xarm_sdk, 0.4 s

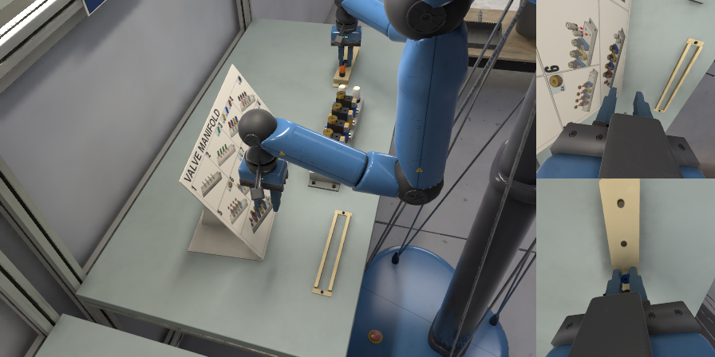R 508 -395 42, 0 0 -100, -92 -40 1, 17. L 334 310 140, 1 0 -100, -95 -32 -1, 33. Base. Camera -110 828 953, 44 -52 -73, -82 -56 -9
right.set_servo_cartesian([507.9, -394.7, 42.0, 179.7, 0.0, -66.6])
right.set_gripper_position(154)
left.set_servo_cartesian([333.5, 310.2, 140.3, -179.7, 0.0, -71.6])
left.set_gripper_position(294)
base.move(0.0, 0.0, 0.0)

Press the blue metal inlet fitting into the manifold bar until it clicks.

right.set_servo_cartesian([498.4, -388.1, 101.1, 180.1, 0.2, -64.6])
right.set_gripper_position(0)
left.set_servo_cartesian([333.6, 310.2, 140.3, -179.8, 0.0, -71.7])
base.move(0.1, 0.1, 0.0)
